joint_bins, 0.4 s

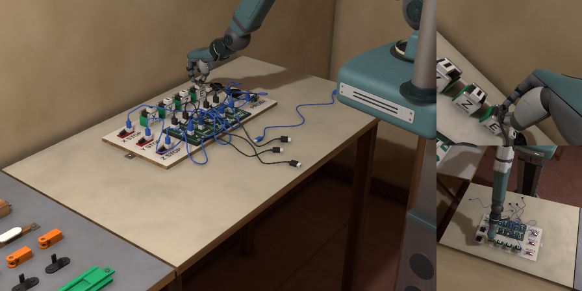R joints -4 71 76 -19 -6, 769 66 87, 25 -4 -97, 96 15 24, 4, tips 15 33 124, 16 59 126, 6 45 64. Torso joints 836. Base. Camera -654 1175 867, 67 -56 -49, -65 -76 -1

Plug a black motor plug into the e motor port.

130 128 113 162 128 0 129 131 127 128 125 127 128 128 127 128 128 128 128
